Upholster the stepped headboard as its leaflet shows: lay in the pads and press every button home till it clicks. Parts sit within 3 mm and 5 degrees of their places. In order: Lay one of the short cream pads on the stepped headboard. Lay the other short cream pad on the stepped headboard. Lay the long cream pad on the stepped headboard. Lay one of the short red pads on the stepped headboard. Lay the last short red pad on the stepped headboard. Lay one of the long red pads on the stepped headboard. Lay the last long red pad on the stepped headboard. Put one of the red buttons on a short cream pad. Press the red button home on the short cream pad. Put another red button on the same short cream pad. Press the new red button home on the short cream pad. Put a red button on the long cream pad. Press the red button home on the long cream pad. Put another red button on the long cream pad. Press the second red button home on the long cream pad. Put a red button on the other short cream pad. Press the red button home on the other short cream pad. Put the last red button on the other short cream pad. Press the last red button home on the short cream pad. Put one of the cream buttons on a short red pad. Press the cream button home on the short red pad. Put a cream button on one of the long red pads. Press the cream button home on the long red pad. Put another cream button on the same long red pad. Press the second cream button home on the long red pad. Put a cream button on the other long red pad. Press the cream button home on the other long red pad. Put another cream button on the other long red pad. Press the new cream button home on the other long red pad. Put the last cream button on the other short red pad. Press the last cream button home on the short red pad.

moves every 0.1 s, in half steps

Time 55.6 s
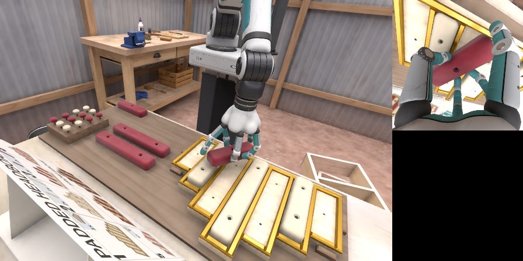C532 R539592368499600500548501412052t500466646i589471645m520527646r480527646l411471645e535453435

R589498443499478498500
R589498443499478498500
R588498444499476498500
R587498442499476498500
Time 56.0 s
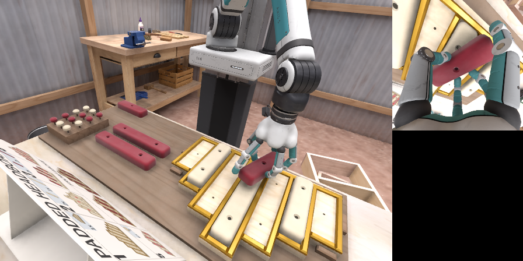C532 R556592357500600501561501421052t500466646i589471645m520527646r480527646l411471645e544461429

R587498442497476499500m498493498
R588498444498476501500
R588498444500478500500
R586498445499478498500
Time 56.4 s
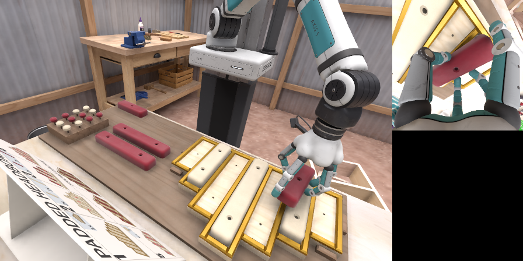C532 R579592342499600501576501435052t500466646i589471645m520527646r480527646l411471645e554473423

R578502451499480498500
R566508458499482498500
R544516472497488499500
R525516487497494499500
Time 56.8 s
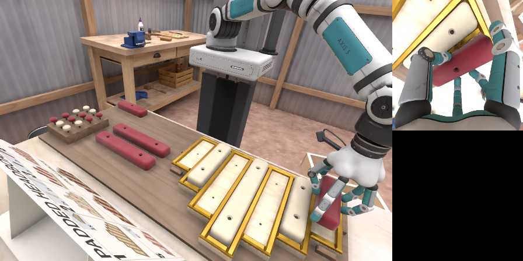C532 R593595332499600500584501445052t500466646i589471645m520527646r480527646l411471645e561488419

R510508496
hold
R497498502499500498500
hold
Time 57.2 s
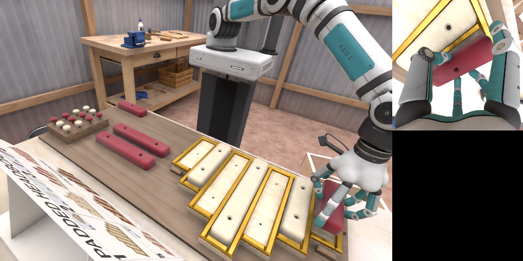C532 R595596331500600500584500446052t500466646i589471645m520527646r480527646l411471645e561490418

hold
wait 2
R500496504
R500494504
hold
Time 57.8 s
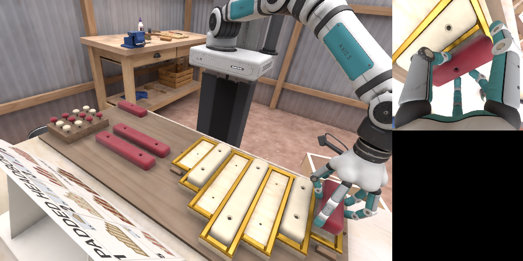C532 R595596331500600500584500446052t500466646i589471645m520527646r480527646l411471645e561490418

hold
hold
R499508503
R500516504
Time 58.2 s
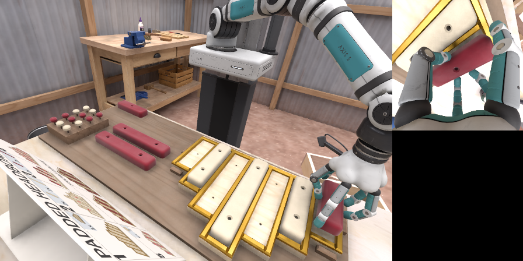C532 R595598332500600500584500446052t500466646i589471645m520527646r480527646l411471645e561490418

R500520504
R499516503
R499516503
R499514503
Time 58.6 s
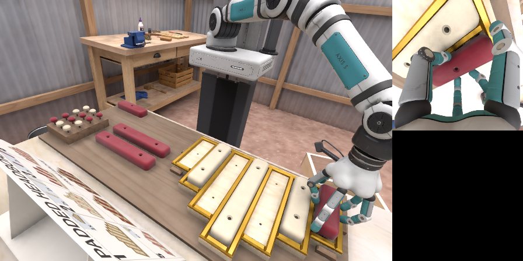C532 R595602332500600500584500446052t500466646i589471645m520527646r480527646l411471645e562493417

R499510503
R499506503
R499506503
Rm499493498
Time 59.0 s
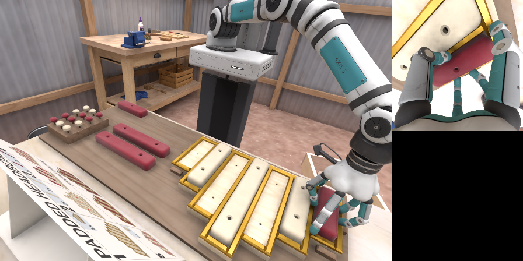C532 R595604332500600500584500446052t500466646i589471645m520527646r480527646l411471645e562494417

R499500503
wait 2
Rt500507497m499495498r501495498
Rt500502499m500498499r500498499
Rt500499500m500501500r500501500
Rm501501500
Rt500499500r499501500
Rt500499500m501501500
Rt500497500i502499499m502502500r498502500l498499499
hold
Rt500497500
